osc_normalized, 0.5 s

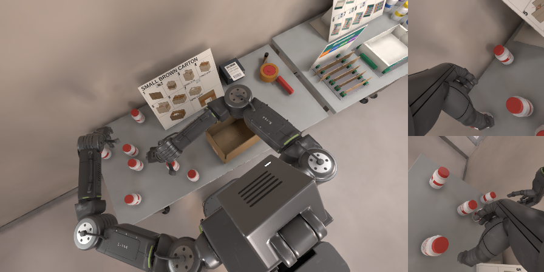R 431 177 241, 7 -12 -99, 51 86 -7, 62, tips 13 2 104, 18 77 105, 3 76 105, -11 77 102, -23 78 91. L 649 323 240, -4 14 -99, -97 25 7, 62, tips 13 -2 105, 18 -77 105, 3 -77 105, -10 -77 102, -23 -79 90. Base. Camera 147 64 1061, 31 -12 -95, -55 -83 -8

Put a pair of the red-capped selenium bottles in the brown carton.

[-0.007, -0.011, -0.319, 0.000, 0.000, 0.000, -0.54, 0.000, 0.000, 0.000, 0.000, 0.000, 0.000, 0.000, 0.000, 0.000, 0.000, 0.000, 0.000, 0.000, 0.000, 0.000, -0.008, -0.019, -0.317, 0.000, 0.000, 0.000, -0.54, 0.000, 0.000, 0.000, 0.000, 0.000, 0.000, 0.000, 0.000, 0.000, 0.000, 0.000, 0.000, 0.000, 0.000, 0.000, 0.000, 0.000, 0.000]
